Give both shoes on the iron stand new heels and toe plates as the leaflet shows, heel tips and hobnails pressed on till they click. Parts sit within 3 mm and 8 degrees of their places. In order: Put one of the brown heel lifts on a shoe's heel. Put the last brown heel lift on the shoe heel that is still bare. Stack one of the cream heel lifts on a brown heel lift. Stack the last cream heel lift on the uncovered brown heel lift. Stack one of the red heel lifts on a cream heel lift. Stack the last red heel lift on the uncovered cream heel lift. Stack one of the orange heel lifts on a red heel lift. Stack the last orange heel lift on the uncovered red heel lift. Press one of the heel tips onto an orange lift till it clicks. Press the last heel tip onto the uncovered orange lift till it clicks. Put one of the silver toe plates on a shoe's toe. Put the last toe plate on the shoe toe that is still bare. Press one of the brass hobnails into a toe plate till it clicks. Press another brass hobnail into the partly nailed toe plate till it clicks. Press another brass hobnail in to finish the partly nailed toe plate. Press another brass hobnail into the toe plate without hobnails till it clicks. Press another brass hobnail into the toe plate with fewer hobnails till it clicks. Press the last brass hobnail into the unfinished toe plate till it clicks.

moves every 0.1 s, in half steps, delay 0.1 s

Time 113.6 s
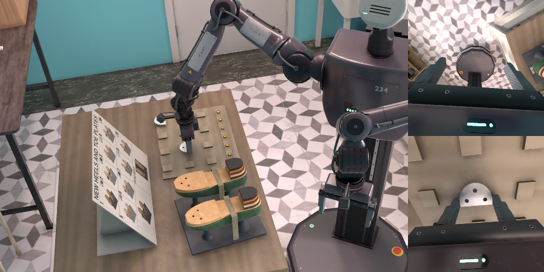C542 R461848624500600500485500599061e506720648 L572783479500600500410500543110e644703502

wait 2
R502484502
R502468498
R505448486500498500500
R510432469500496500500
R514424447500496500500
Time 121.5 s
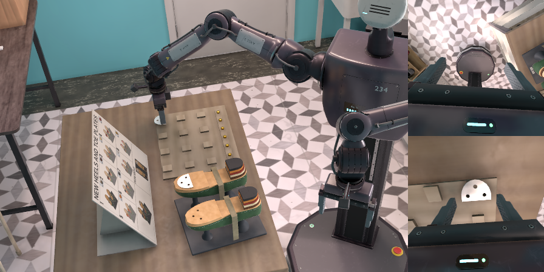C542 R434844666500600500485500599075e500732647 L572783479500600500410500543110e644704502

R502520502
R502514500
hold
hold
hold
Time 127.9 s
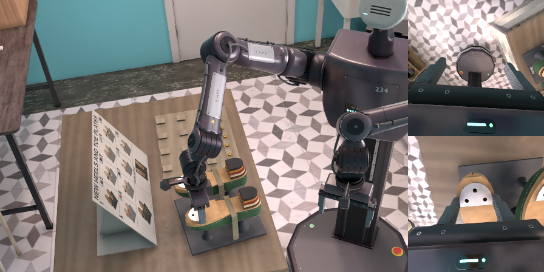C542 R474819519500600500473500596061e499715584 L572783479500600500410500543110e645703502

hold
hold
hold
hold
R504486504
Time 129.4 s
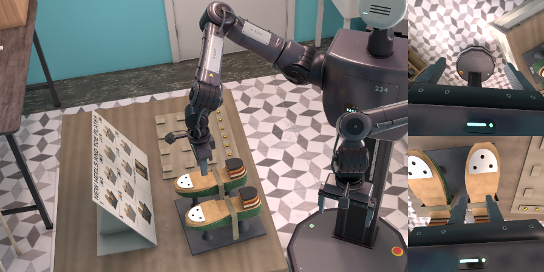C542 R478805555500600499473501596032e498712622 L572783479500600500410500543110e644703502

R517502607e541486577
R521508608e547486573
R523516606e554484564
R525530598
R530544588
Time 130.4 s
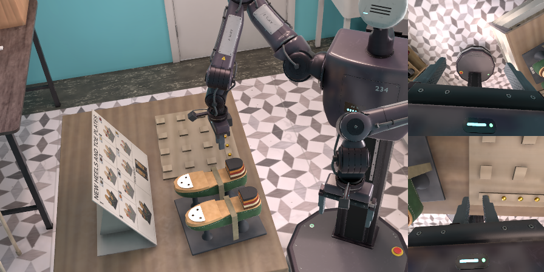C542 R493828602500600500473500596024e518708652 L572783479500600500410500543110e644703502

R533566540
R524546530
R515526519
R507510509
R504502504
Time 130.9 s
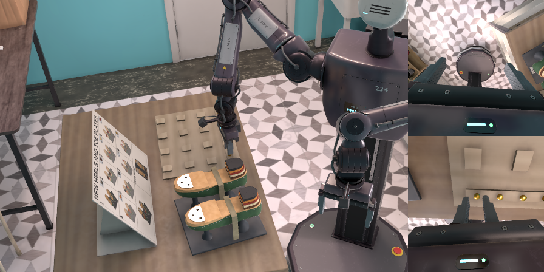C542 R499842610500600500473500596024e515711652 L572783479500600500410500543110e644703502

hold
hold
R502510502
R504520502
R504524502
R504520502
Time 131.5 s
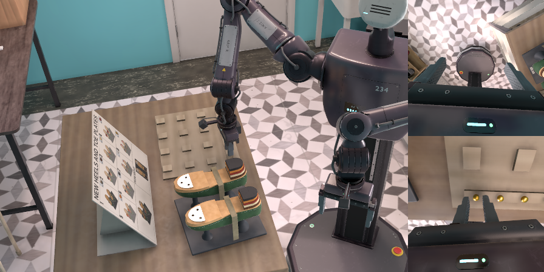C542 R499844610500600500473500596024e513713651 L572783479500600500410500543110e644703502

R502510500
R504502500
hold
R504498502500500500476
hold
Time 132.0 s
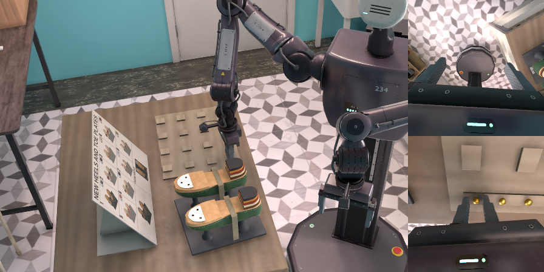C542 R499847610500600500473500596024e511715650 L572783479500600500410500543110e644703502

hold
hold
hold
hold
hold
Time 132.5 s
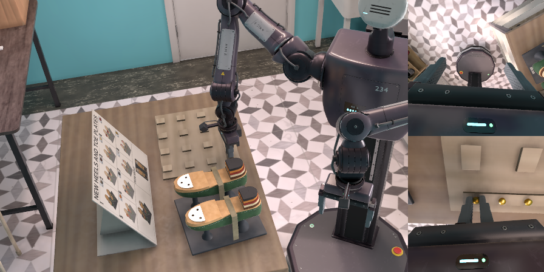C542 R499847610500600500473500596012e511715650 L572783479500600500410500543110e644703502

hold
R502486500
R500470500
R498452494
R493438483
R486424465
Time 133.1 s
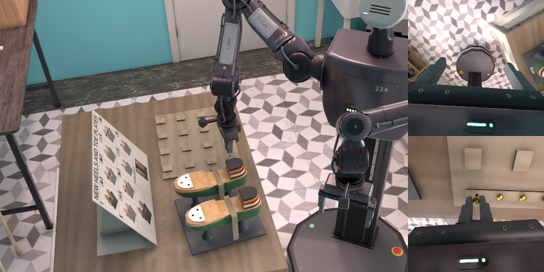C542 R498840609500600500473500596012e515711652 L572783479500600500410500543110e644703502

R480418446
R474420436
R473426428
R473432422
R474436416
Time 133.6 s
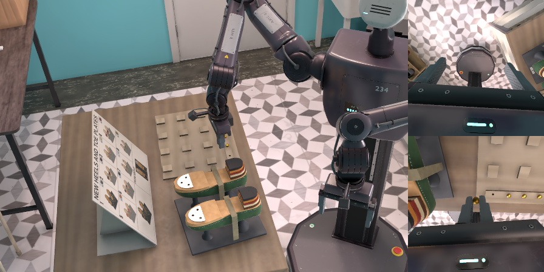C542 R492818593500600500473500596012e518707651 L572783479500600500410500543110e644703502

R476444410
R478452406
R481464404
R481474404
R483484405e469486404
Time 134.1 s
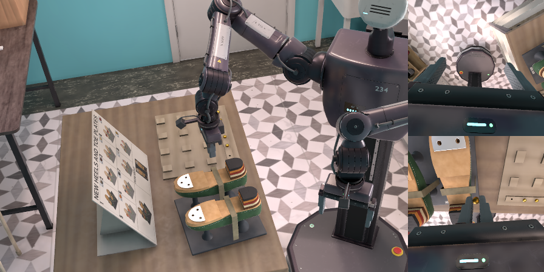C542 R484806567500600500473500596012e504713638 L572783479500600500410500543110e644703502

R487494403e485468395
R489502399
R487508397
R485516395
R485522395
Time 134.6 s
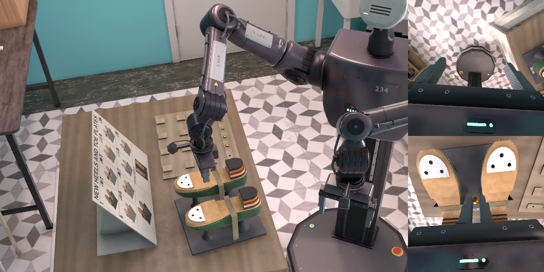C542 R479806540500600501473499596012e499709610 L572783479500600500410500543110e644703502

R487524401e505518394
R486522411e507526404
R489516433
R495510458
R498502478
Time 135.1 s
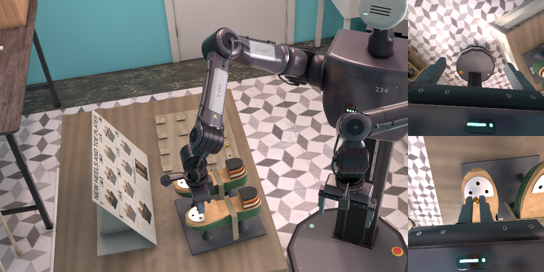C542 R475813516501600501473500596012e500712584 L572783479500600500410500543110e645703502

R500498494
hold
hold
R502502502
R502508502
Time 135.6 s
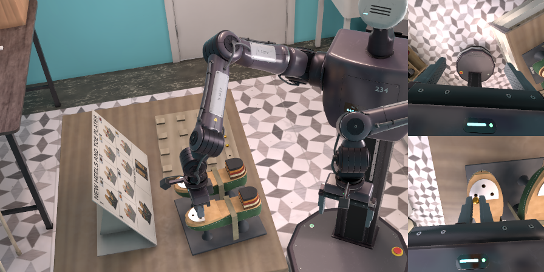C542 R475813514500600500473500596012e501713582 L572783479500600500410500543110e645703502

R502512502
R502510502
R502508502
R504508502
hold
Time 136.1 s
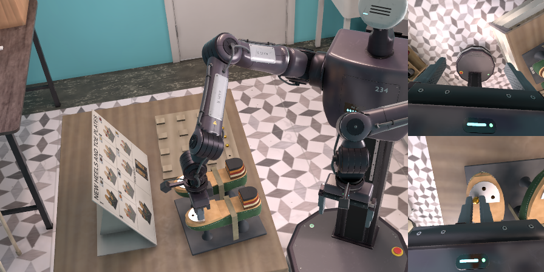C542 R475817515500600500473500596012e500714581 L572783479500600500410500543110e644703502

hold
R502500502
hold
hold
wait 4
R502502502
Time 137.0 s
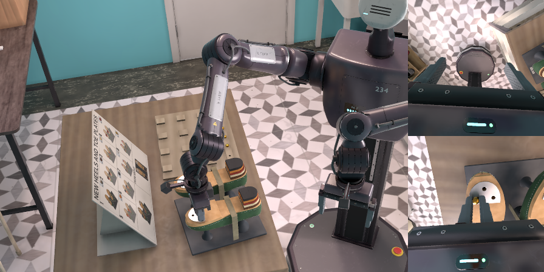C542 R475817515500600500473500596012e500715581 L572783479500600500410500543110e644703502

R502510502
R502514502
R502518502
R500520502
hold
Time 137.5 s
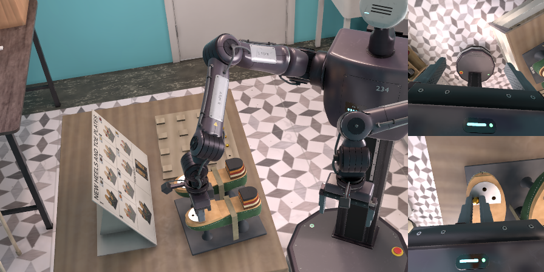C542 R475818514500600499473500596012e500716581 L573783480500600500410500543110e644703502

hold
hold
R500504504
R500494504
R502492504
hold
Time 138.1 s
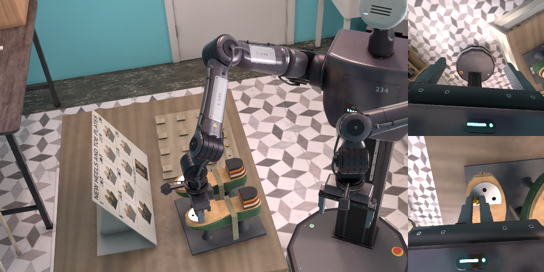C542 R475818514501600500473500596012e500716581 L572784479500600500410500543110e644703502

hold
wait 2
R502494502
R502494502500502500510
R500496502500502500509
hold
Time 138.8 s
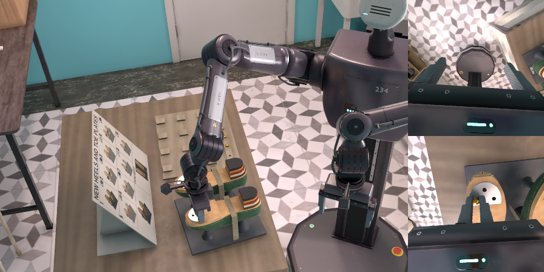C542 R475818514501600500473500596012e499715581 L572783479500600500410500543110e645703502

hold
hold
hold
hold
hold
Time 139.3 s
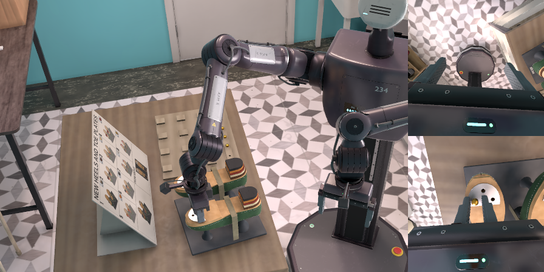C542 R474818515500600500474500596021e500715581 L572783479500600500410500543110e644703502

hold
hold
R506498502
R506498500
hold
hold
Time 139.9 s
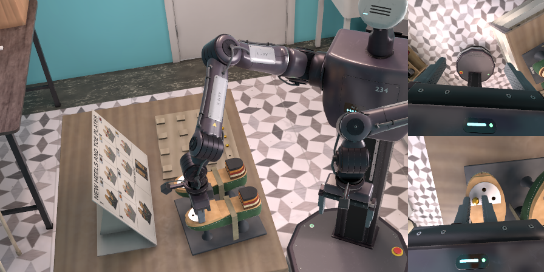C542 R475818515500600500473500596021e500715581 L572783479500600500410500543110e645703502

hold
R502486502
R503472508500500500503
R506456528e498486526
R506448553e488490553
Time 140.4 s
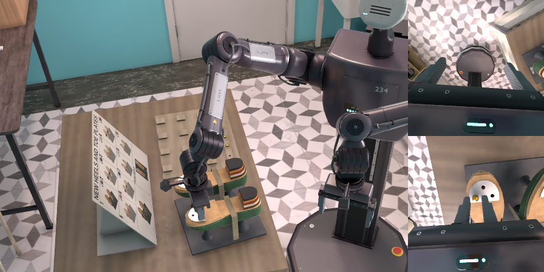C542 R475814516501600500473500596021e500714582 L572783479500600500410500543110e645703502

R509452575e485490575
R511464595e486494587
R513476601e492494592
R515486603e498502592
R515492603e504504592
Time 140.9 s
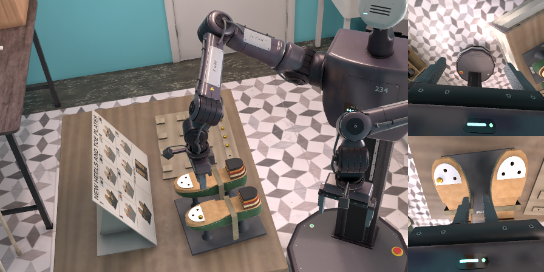C542 R477804539500600499473501596024e497711606 L572783480500600500410500543110e644703502

R517498603e514498587
R519504604e520500586
R519510606502500502500e533494580
R519516604e541488573
R521522602502500500500e543488567
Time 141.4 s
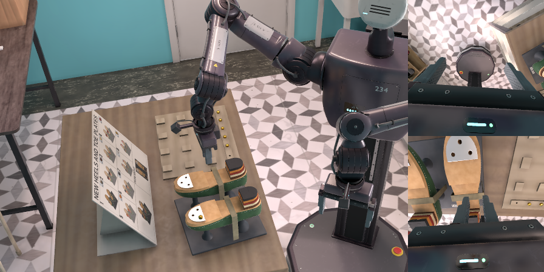C542 R482806567500600499473501596024e502712633 L572783479500600500410500543110e644703502

R523530598e542496563
R523538596e542494553
R526546592e543490541
R526552588
R526556582
